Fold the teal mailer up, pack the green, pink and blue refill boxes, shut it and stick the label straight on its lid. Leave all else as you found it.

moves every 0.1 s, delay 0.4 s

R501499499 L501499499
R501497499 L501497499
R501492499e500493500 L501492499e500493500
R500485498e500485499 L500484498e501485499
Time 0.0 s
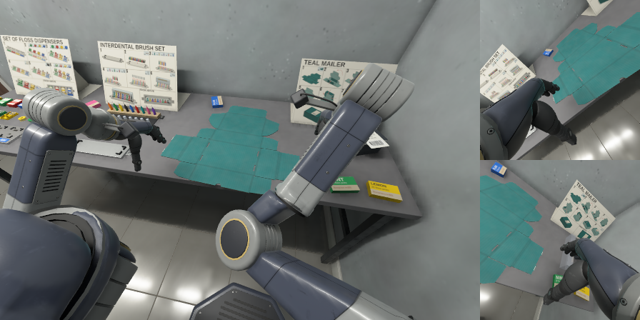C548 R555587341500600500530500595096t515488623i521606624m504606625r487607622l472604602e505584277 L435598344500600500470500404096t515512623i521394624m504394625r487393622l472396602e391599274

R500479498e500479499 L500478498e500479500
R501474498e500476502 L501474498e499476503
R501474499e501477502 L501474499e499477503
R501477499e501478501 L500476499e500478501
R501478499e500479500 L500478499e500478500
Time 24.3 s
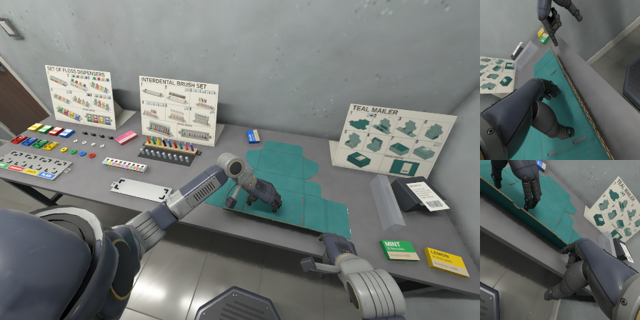C548 R562652288500600500525500597059t515496625i515597626m506544574r490541566l479539560e570625189 L521659332503600509403500526079t515500624i521406625m504406625r488405622l472404607e435625293

R501500537500514500500t501512492i501491492 L499513501
R495501536500512500500t500510497i501491498
R487501533500508500500t501512499i502488500 Li501499501
R482501528i502488500
R480502520500497499500i501495500 Li501498501
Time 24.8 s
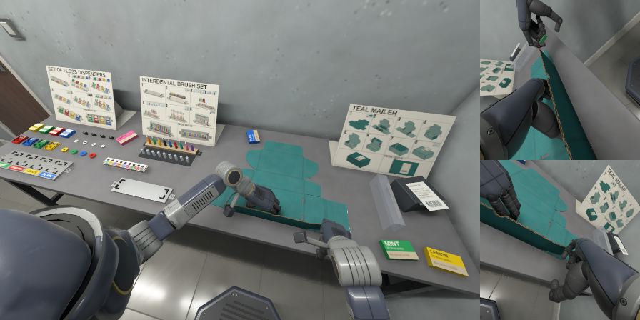C548 R564652301500600501544499590030t516515609i516577610m506544574r490541566l479539560e562633206 L521663331505599513403501526080t515501624i520407625m504406625r488405622l472404607e434627290

R480503513500492500500t500503500i500494500 L499514500
R483504508500489500500t500498499i500497498m500500499r500500499 Lt500499501
R487504505500489500500t502504496i502491495m500500497r500500497l500500498 L499514500500500502500
R490505503500488500500t503510494i502489493m500500497l501500497 Li501497500
R492505501500488500500t503511495i502492495m500500497r500500497 L499514500
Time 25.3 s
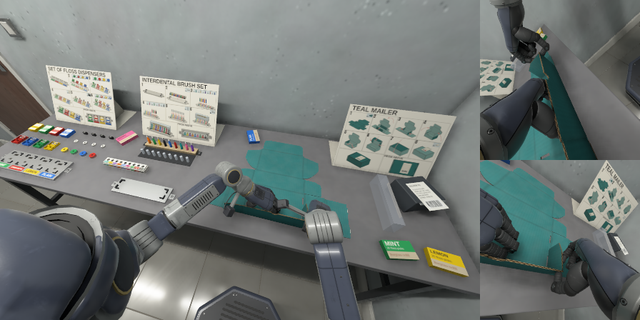C548 R556653317500600501552499585011t516528607i518563608m506544574r490541566l479539560e553637225 L521663331505599512404502526079t515501624i521407626m504406625r488405622l472404607e434627290

R493504500500489500500t503512496i502490497m500500497r500500497l501501497 Lt500501500i501496499
R493503500500490501500t503511497m500500497r500500497 Lt500497500i501500500m500501500
R492503501500493501500m500500497r500500497l500500498 Lt500492500i500503500m500503500
R490504500t503507497i501493498m500500497r500500497l500500498 Lt500488501i500504501
R489505500t503504497i501495498m500500497l500500498 Lt500490500
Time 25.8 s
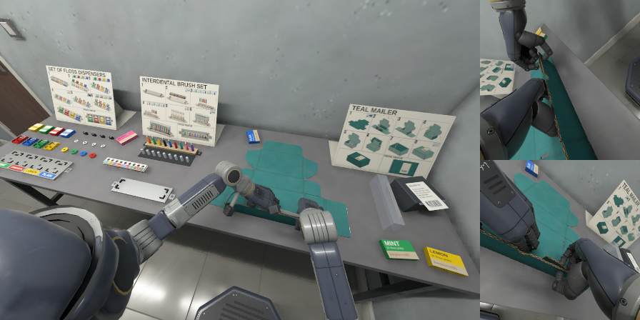C548 R551654318501600501535499594002t516531604i520552602m506544570r490540563l479539557e554637224 L520663331504599512403501526079t515500625i521407626m504406625r488405622l472404607e434627290

R489504500t502500499i500496499m500500497r500501497l500501498 Lt501492501i501503500m500499500
R490503499t502498500i501497499m500501498l500501498 Lt501494500i501502500
R492502499t501497500 Lt501496501i501501500
R494501499t501497500i501498499m500500501r499501500l500501500
R496500499i500498499m500500503r500501501l500500501 Lt501497500m500499500
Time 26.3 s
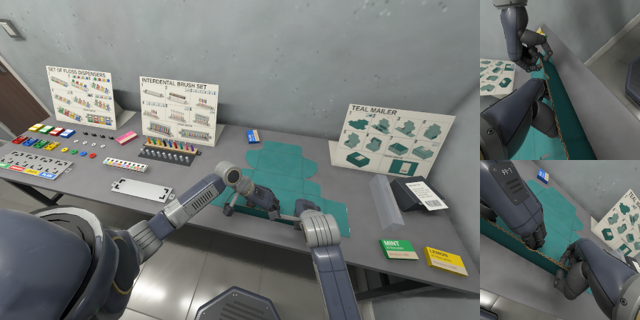C548 R549655318500600501527499596000t516535605i519554606m506544565r490540559l479540553e554637222 L520663331505599512403501526078t515501624i520407626m504409625r488405622l472404607e434627290

R497500500t500500499i500497498m500499503r500500502l500500502 Lt501498500i501501500
Rt500503499i500496498r500500501 Li501500500
Rm500500499r500501499l501500500
R499500501t500504499i501495497l500501499
Rt500503498m500501498r500501498l500501498 L499513501496500502500t500498501
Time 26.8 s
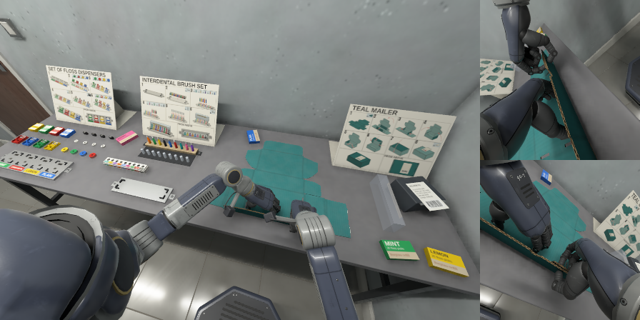C548 R546655317500600501526499596005t517530606i519555607m506544564r490542558l478541552e555637222 L521663331504599512403501526079t515500624i520407625m504407625r488405622l472404607e434627290

Rt500501499i501495497m500501498 L499513502491500504500
R501501504t500499499i501496498 L499513502489501504500t501499501
R501500507i501497498m500500501l501499500 L499513502489501504500
R501500507i500498499m500499502r500499501l501499501 L499513501489500504500
R501500505m500499503r500499502l501499502 L498513500490500503500
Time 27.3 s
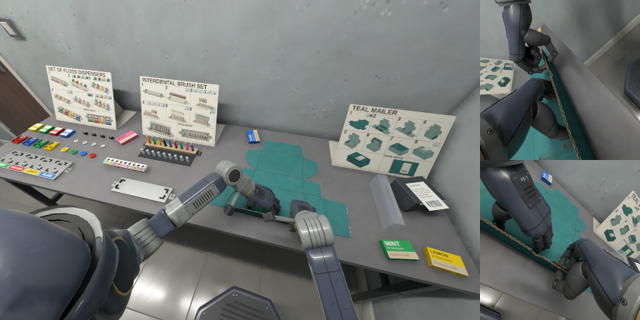C548 R545655317500600501526499597003t517532607i519555607m506545564r490543557l478542552e555637222 L521663331503600509403501526079t514501624i520407625m504407625r488405622l472404607e434626291

R501498502m500499503r500499503l500499502 L498513500493500502500
R500493499i500498500l500500502
R499485498t500501500m500500502
R499477497 L497513498
R500471498t500502500
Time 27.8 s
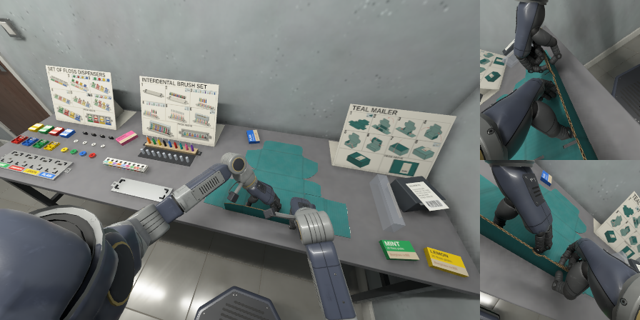C548 R546655319500600501526499597003t517531606i519554606m506544565r490542558l479541553e554637224 L521663331498600491403501526080t515502624i521407625m504407623r488405622l472404607e437622299

R500469499t501502500i499506501m500500507r500499506l501498505
R500478500t501504500
Rl500499504
hold
hold
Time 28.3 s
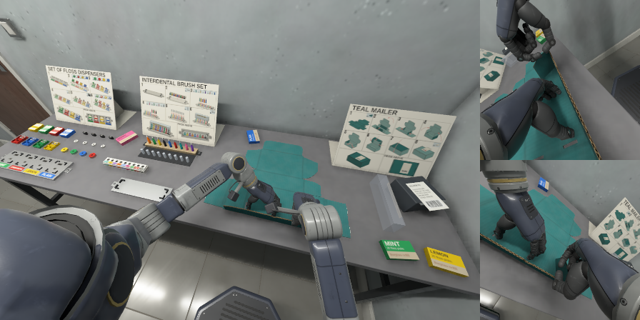C548 R546642318500600501526499597001t517532606i519553607m506543569r490541561l479540555e550637231 L521663331498600490403501526080t515502624i521407625m505407623r488405622l472404607e438622300

hold
hold
R499500500
hold
hold
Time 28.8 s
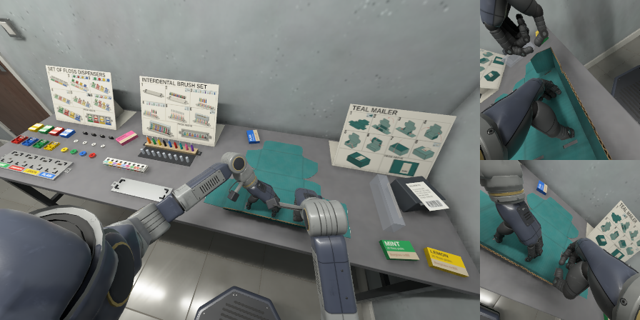C548 R546640318500600501526499597001t518535606i518559608m506544574r490540566l478539559e550636232 L521663331498600490403501526080t515502624i521407625m505407623r488405622l472404607e438622300

R510500510500512500500t500497500i500503500 L497514497505500500500
R521499520500525500500t500490501i499511500e485496522 L497515496510500498500
R525499523500529500500t499482501i498519500 L497515497507500499500
R525499523500529500500t497483501
R526499524500529500500t498489501i498510500
R526499524500529500500
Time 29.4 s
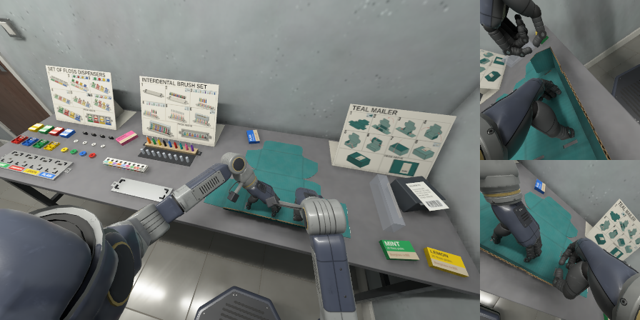C548 R547640320500600501533499594002t518535606i518559608m506544574r490540566l478539559e549636234 L521663331499600494403500526080t515502624i521407625m505407623r488405622l472404607e437623298

R526500523500529500500
R526502523500529500500
R524506524500529501500
R524511526500528502500
R523518527500528504500
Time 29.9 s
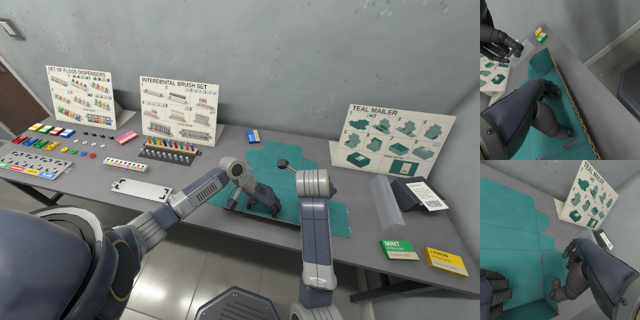C548 R561639332499600500578500563031t515515608i516579608m506544574r490540566l478539559e540631251 L521663331501600501403500525080t515502624i521406625m505407624r488405622l472404607e436624295

R522525527500527505500
R519529525500524505500
R514532520500519504500
R507532512500511502500
R502530504
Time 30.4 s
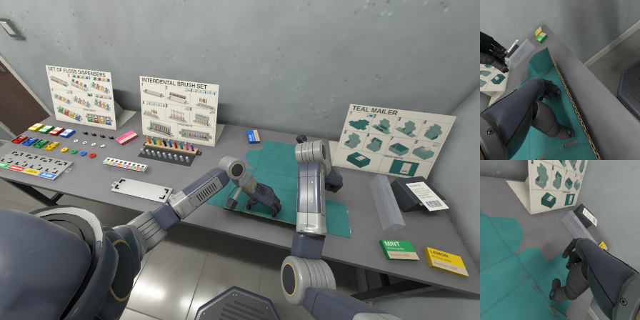C548 R575644346495600501599504512031t515515608i516579608m506544574r490540566l478539559e538620270 L521663331501600501403500525080t515502624i521406625m505407624r488405622l472404607e436624295

R500518501
R499506500
hold
hold
R499509500500500501500
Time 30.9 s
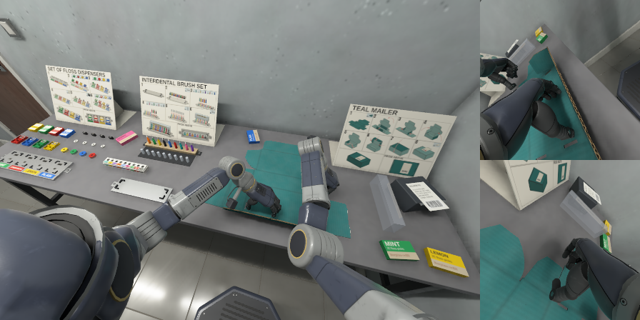C548 R581660354490599502598510483031t515515608i516579608m506544574r490540566l478539559e542612281 L521663331501600501403500526080t515502624i521406625m505407624r488405622l472404607e436624295

R498517501
R496514502
R494506502
R494502502
R496500501500500501500
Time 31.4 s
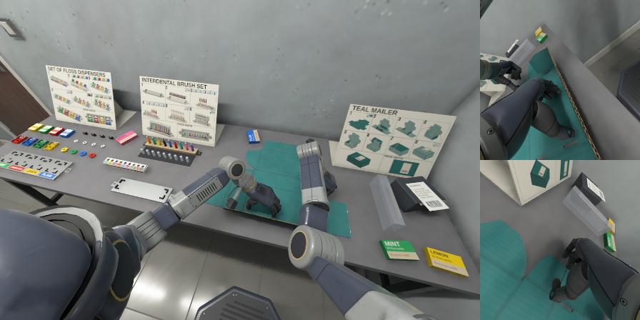C548 R580664355489599502598511483031t515515608i516579608m506544574r490540566l478539559e543612281 L521663331501600501403500526080t515502624i521406625m505407624r488405622l472404607e436624295

R498498501501500508500
R499496500502500515500i500498500
R501494500503500518500i500496500
R501492500503500517500e502495505
R500490500502500511500i501494500
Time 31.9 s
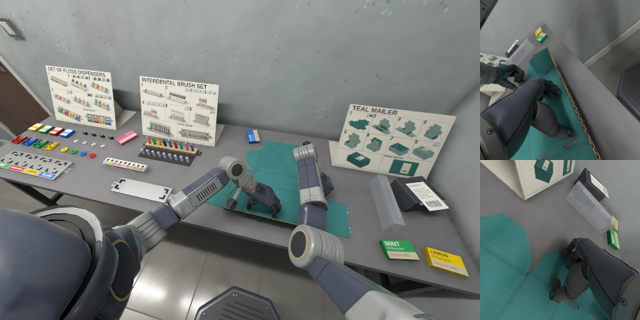C548 R578667355487599503598513483032t515515608i515581608m506544574r490540566l478539559e543612281 L521663331501600501403500526080t515502624i521406625m505407624r488405622l472404607e436624295

R497489500
R495488501499500499500i501493499
R493487502499500496500
R491488502499500495500i501492499
R490489502499499496500i501493499
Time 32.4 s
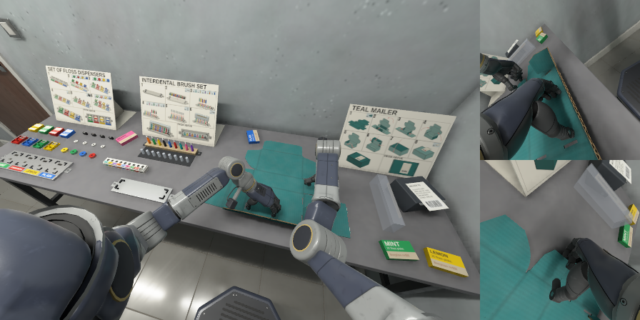C548 R578662355463593507591538484033t515515608i515582609m506544574r490540566l478539559e543610283 L521663331501600501403500526080t515502624i521406625m505407624r488405622l472404607e436624295

R488491503499499498500i501493499
R486492504
R483495505
R481498505
R480501505
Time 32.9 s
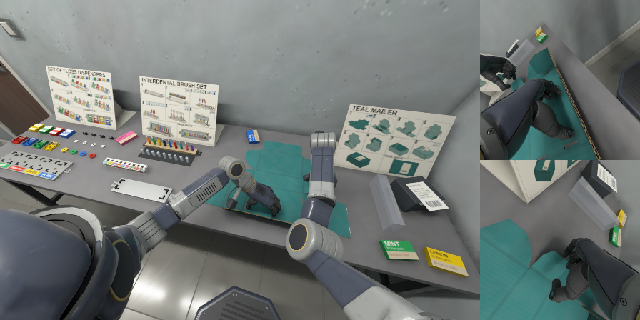C548 R575655356469595506594531484031t515515608i516579608m506544574r490540566l478539559e541609283 L521663331501600501403500525080t515502624i521406625m505407624r488405622l472404607e436624295

R479504505i500497502
R479507505499495501500i499501504
R479509504499490501500i498505506
R479511503499487501500i498509507
R480511503499486501500i498509504
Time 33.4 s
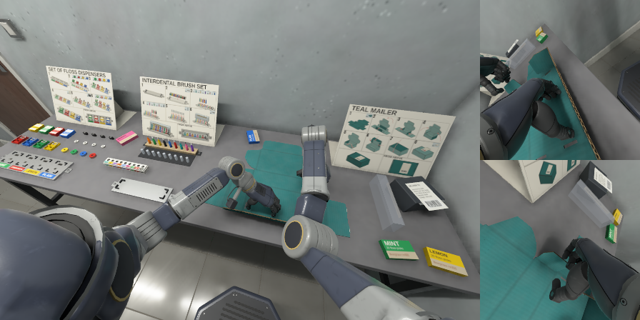C548 R568651359470595506594530483028t515515608i517572604m506544574r490540566l478539559e539607285 L521663331501600501403500525080t514502624i521406625m504407624r488405622l472404607e436624296

R481507502500486501500i499505501
R483508501500486500500
R484512501500487500500
R486515501500488500500i500500499
R489516500500489500500i500499499
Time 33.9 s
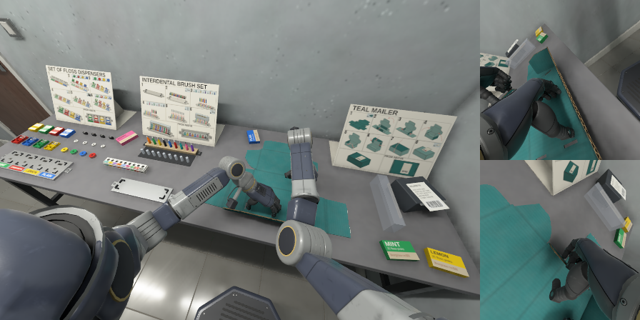C548 R556654359469595498595531505032t515515608i515580610m506544574r490540566l478539559e535608282 L521663331501600501403500525080t515502624i521406625m505407624r488405622l472404607e436624295

R494513500500490501500i500498498
R505493498500497501500
R517469496501505500500i500498499
R521458494501510497500
R522458491500512494500i500499500e496493505
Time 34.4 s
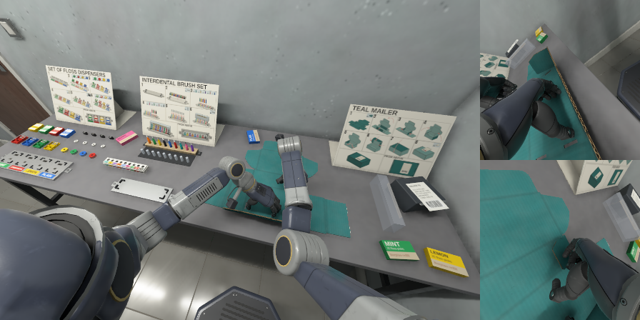C548 R549661359470595492592531524032t516515608i515581609m506544574r490540566l478539559e534611279 L521663331501600501403500525080t515502624i521406625m505407624r488405622l472404607e436624295

R525464485500513493500
R529471479500513493500
R534485473500511494500
R536497470500509495500
R537504468499508496500
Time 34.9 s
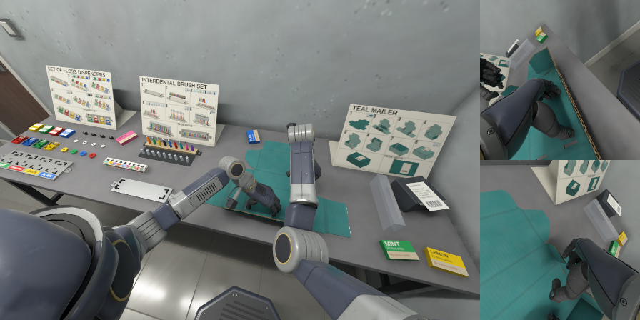C548 R559643356475597497596526513031t515515608i516579608m506544574r490540566l478539559e533610280 L521663331501600501403500525080t515502624i521406625m505407624r488405622l472404607e436624295

R537506468499507497500
R537507468499507497500
R536508469499507496500
R532515473499506497500
R525523479500505498500
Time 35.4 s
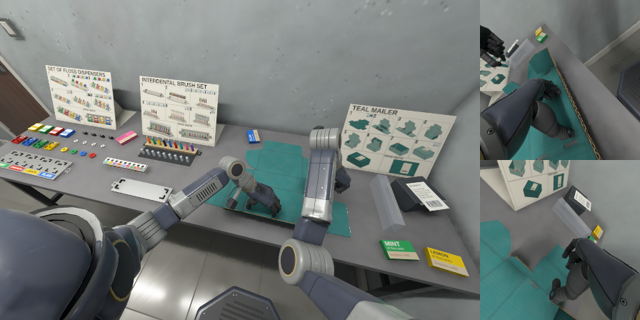C548 R580639339484599501599516493031t515515608i516579608m506544574r490540566l478539559e538618273 L521663331501600501403500525080t515502624i521406625m505407624r488405622l472404607e436624295

R516531488
R509535495500501499500
R506537498
R505535499
R502521500
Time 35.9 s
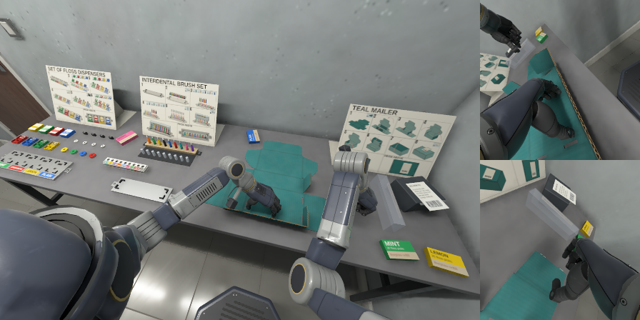C548 R595647326489599502598512483031t515515608i516579608m506544574r490540566l478539559e542624266 L521663331501600501403500525080t515502624i521406625m505407624r488405622l472404607e436624295

R500507500
hold
hold
R499507502
R497514503
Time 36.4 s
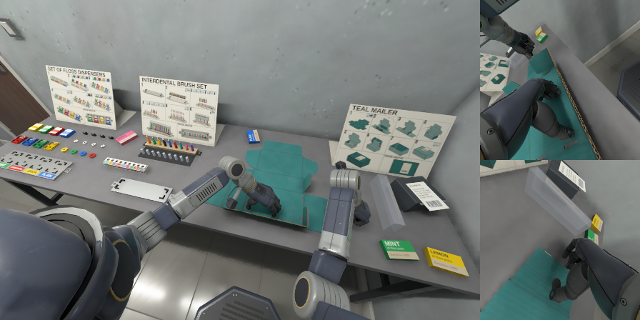C548 R598662325489599502598511483031t515515608i516579608m506544574r490540566l478539559e544628260 L521663331501600501403500525080t515502624i521406625m505407624r488405622l472404607e436624295

R495512502
R494506502
R493502502
R494500502500499501500
R496499501501499508500e497496506
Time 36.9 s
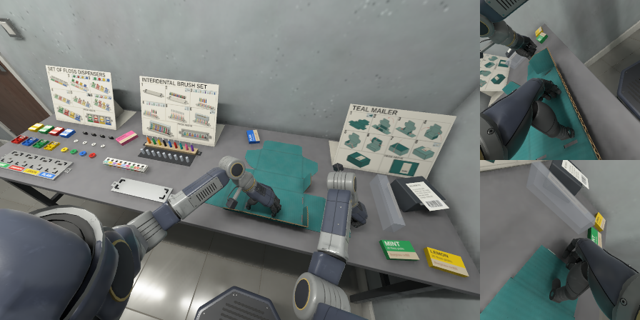C548 R597666326489599502598511483031t515515608i516579608m506544574r490540566l478539559e544629259 L521663331501600501403500525080t515502624i521406625m505407624r488405622l472404607e436624295

R498496501502500515500
R500493500502500518500
R501490500503500518500i500495500
R500486501503500515500i501494499
R498483501502499511500i501493499
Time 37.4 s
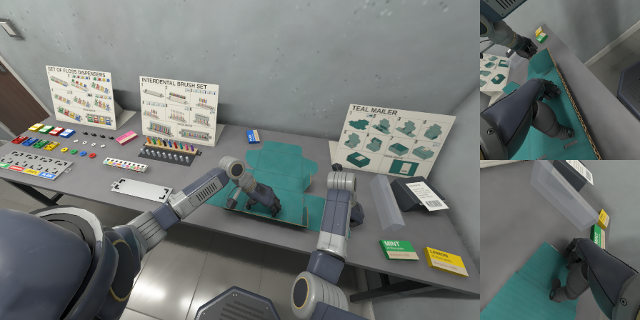C548 R594666326482598503597518483033t515515608i515582608m506544574r490540566l478539559e543628260 L521663331501600501403500525080t515502624i521406625m505407624r488405622l472404607e436624295

R494481502501499508500
R491481503501500506500i501492499
R487482504i501491499
R484484504
R481486505i501491499
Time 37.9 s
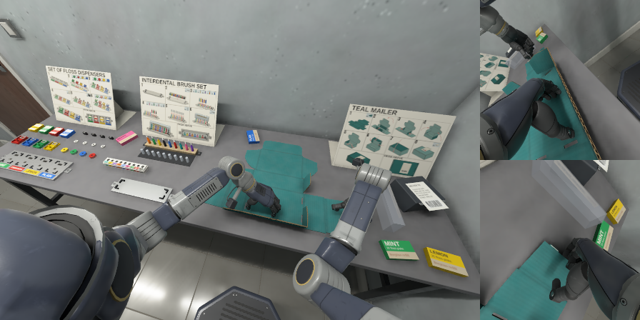C548 R594659326457590508589543485033t515515608i515582609m506544574r490540566l478539559e545624267 L521663331501600501403501525080t515502624i521407625m505408624r488405622l472404607e436624295

R479489506
R479494506
R479497506i500498502
R480499506i499501503
R481502506i499504504
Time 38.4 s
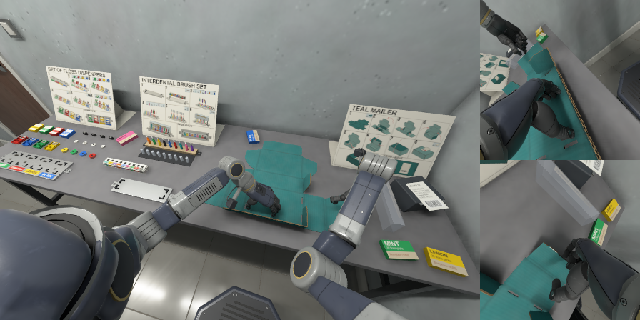C548 R588649328455589509587546485030t515515608i516576606m506544574r490540566l478539559e544622271 L521663331501600501403501525080t515502624i521407625m505408624r488405622l472404607e436624295

R481504506i498507504
R480507506i498509505
R482510506i498511505
R485509505i499507502
R490505503i500503500
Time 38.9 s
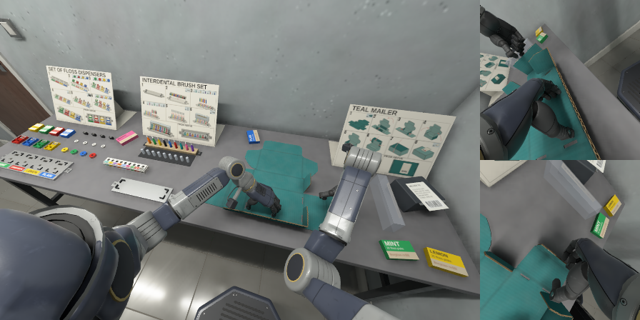C548 R578647331454589509587546485027t515515608i517570606m506544574r490540566l478539559e540621271 L521663331501600501403500525080t515502624i521406625m504407624r488405622l472404607e436624295

hold
Ri500499499
hold
R501500500499499500500t501503498i500499500
R505501499496498494500t501504498i500498500
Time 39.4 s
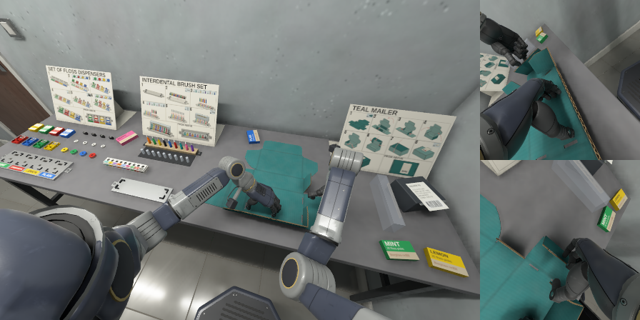C548 R571650332454588508587547485033t515515608i515582610m506544574r490540566l478539559e537622268 L521663331501600501403500525080t515502624i521406625m505407624r488405622l472404607e436624295

R509502499493498488500i500498501
R512504498492498487500t500505500
R513504498492498488500
R512504498492498489500
R510503498494499491500
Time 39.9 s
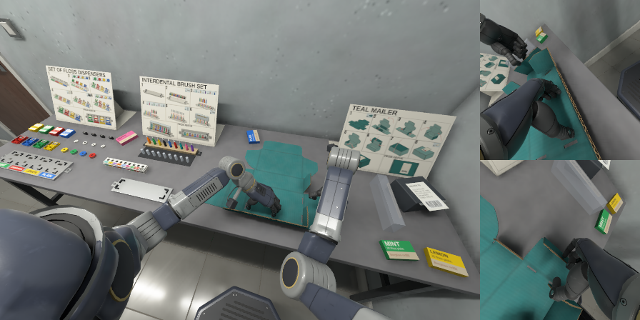C548 R573650332459591503590541485029t516518606i515581610m506544574r490540566l478539559e537622269 L521663331501600501403500525080t515502624i521406625m505407624r488405622l472404607e436624295

R508503498497499493500
R505503499498500495500
R503502500499500497500t500498499i500497499
R503501500500500498500t500504498i501491498m500500498r500500498l501500498
R503501500t501512496i502484495m500500497r500500497l501500497
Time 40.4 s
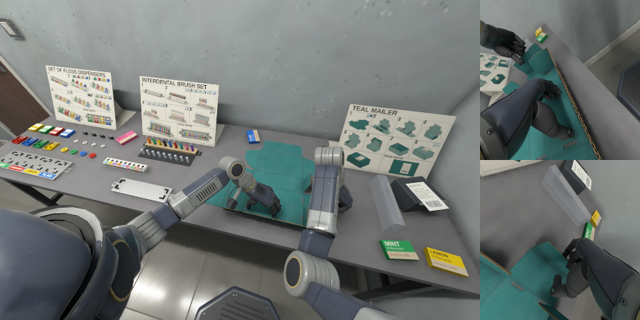C548 R580652330479597490597519484024t516522607i515580610m506544574r490540566l478539559e540621270 L521663331501600501403500525080t515502624i521406625m505407624r488405622l472404607e436624295

R503501500t502517495i503481493m500500497
R503501500i502486494m500500497r500500497l501500497
R503501499t502513496i502488494m500500497r500500497
R503501499t502510497i502492496m500500497l500500498
R503501500t501508498i501493498m500500497r500500497l500500498
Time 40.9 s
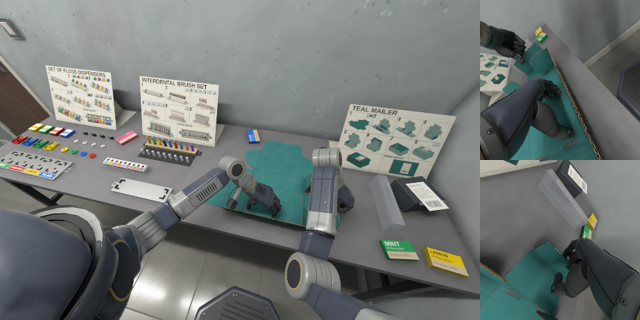C548 R582653330483598489598515483012t517529604i517569608m506544572r490540564l479539557e540622269 L521663331501600501403500525080t515502624i521406625m505407624r488405622l472404607e436624295

R503501500t501509497i501491497m500500497l500500498
R502500500t501509496i502489495m500500497r500501497l500501498
R500496501t502511494i503487493m500500497
R498491501t502512493i503485492m500501498r499501498l500501499
R497488502m500501498r499501499l500501499
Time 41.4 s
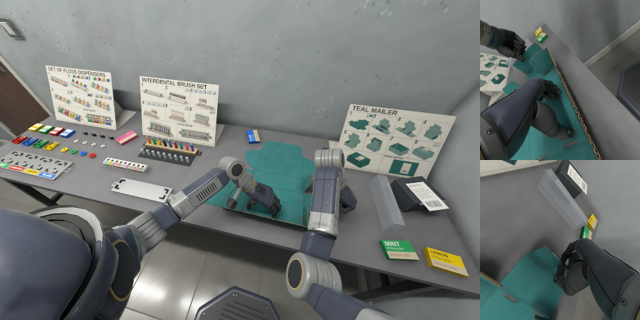C548 R584653329483598489598515484000t519543602i519559604m507544567r491540560l479539554e541622269 L521663331501600501403500525080t515502624i521406625m505407624r488405622l472404607e436624295

R496486502t502513492i504484491r499501499
R494483502500500499500t502514491r500501499l500501499e494495506
R492482502499500498500t502515491i504484490r500501499e489492507
R488480503499500498500e485490508
R484479504500500498500e482488508
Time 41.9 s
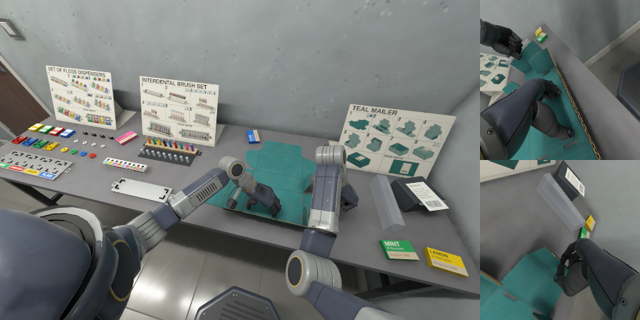C548 R583649330484598489598515483000t518543603i519558606m507545563r490542557l478541552e541621270 L521663331501600501403500525080t515502624i521406625m505407624r488405622l472404607e436624295

R480480505500500498500e478486507
R477483506499500498500i504483488r500501500e475484506
R475487507499500498500e474483504
R474490507499500498500e474483502
R476493506500500498500e477485500
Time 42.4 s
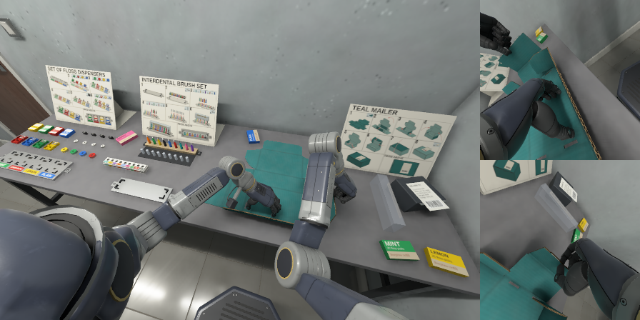C548 R577638331487599489598511483000t518543605i518558607m507545563r490542556l478541551e534617274 L521663331501600501403500525080t515502624i521406625m505407624r488405622l472404607e436624295

R480497505500500498500e482488499
R488499503e490493499
Re497497500
hold
R500501500
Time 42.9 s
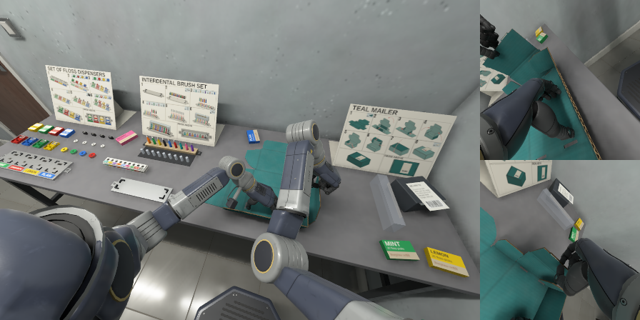C548 R564632334492599488598506483000t518543605i518558607m507545563r490543556l478541551e521608276 L521663331501600501403500525080t515502624i521406625m505407624r488405622l472404607e436624295

R502501500t501512493i503487492
R511501497500499501500t500504498i501495498e499499501
R522502495500499502500t500499500i500501500e498497502
R529502493501500504500t500498500i500502500e498493505
R532501492501500504500t500496500i500504500e502494506
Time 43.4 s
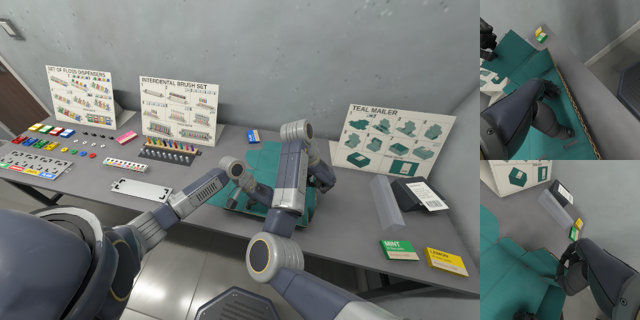C548 R562632335492599488598505483000t518543605i518558607m507545563r490543556l478541551e518606275 L521663331501600501403500525080t515502624i521406625m505407624r488405622l472404607e436624295

R532504492501500504500t500495500i499504500e508499506
R530508492501500504500t499486502i498511500m500499505r500498503l500500503e511502506
R525509493t498479502i497518503m500498507r500499503l500499503
R519505495t496478506i497518506m500498508r500498507l501498506
R510491498499500498500t497485505i498511505m500500506r500500504l500499504
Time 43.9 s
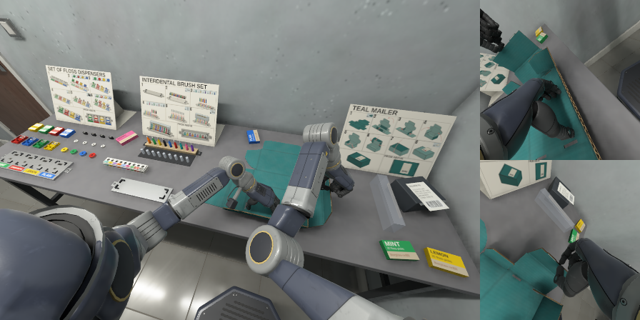C548 R577633331486598489598512484000t518539605i518562607m507545563r490543556l478541551e519604278 L521663331501600501403500525080t515502624i521406625m505407624r488405622l472404607e436624295

R502477500499500496500t498491504m500501504r500500504l500500503
R496469501499500493500i500501500m500501503r500500502l500500502
R493470501499500492500t500498500r500500502
R495481501499500495500t501499500
R498494501r500499501l501500501
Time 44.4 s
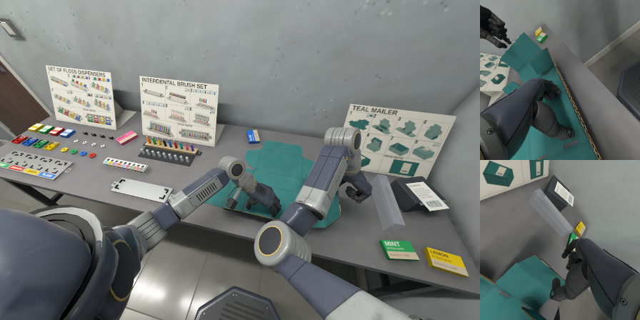C548 R585632329486598488598512484032t515515611i515581613m507543572r490541562l478540557e523605280 L521663331501600501403500525080t515502624i521406625m505407624r488405622l472404607e436624295

Rr500499501
hold
Rr500500501l500499501 L498513499
Rr500500501 L498502502
L498489505499499500500
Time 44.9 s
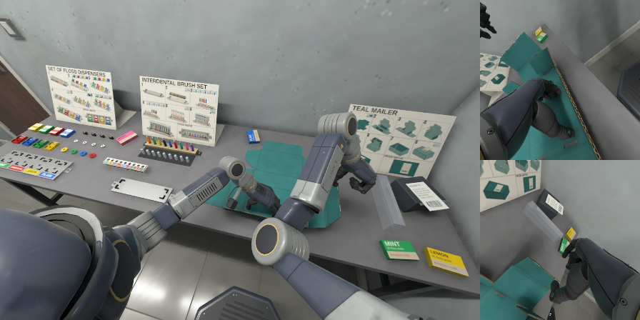C548 R584622329494599487599504484036t515512612i515582613m507544574r490541565l479540559e521602281 L521663331501600501403500525080t515502624i521406625m505407624r488405622l472404607e436624295

L497472506500494500500m499500501e495493508
L494460503500489500500e492493507
L491457502500486500500
L490457503500485500500
L490458504500484500500
L490462504500485500500
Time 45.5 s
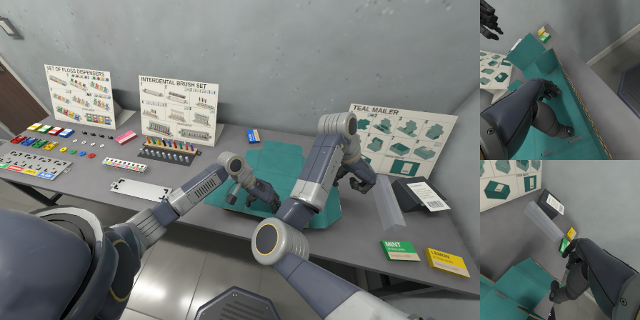C549 R584622329494599487599504484036t515512612i515582613m507544574r490540566l479539560e521602279 L520657332500600500402500522079t515500625i521406625m504406625r488405622l472404607e435623296

L494477501500491500500
L499492499
hold
L501501499500500501500
hold
